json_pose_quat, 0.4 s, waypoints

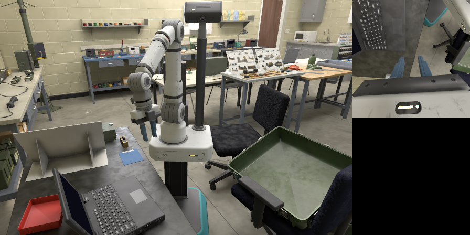R 376 -70 1025, 7 14 -99, -70 71 5, 34. Base. Camera 1173 90 1448, -92 -6 -39, -6 100 -1
{"arm": {"position": [0.376, -0.070, 1.025], "rotation": [0.057, -0.379, 0.922, 0.050], "gripper": 0.034}, "base": [0.000, 0.000, 0.000]}

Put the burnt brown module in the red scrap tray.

{"arm": {"position": [0.286, -0.208, 1.025], "rotation": [0.039, -0.347, 0.936, 0.037]}}
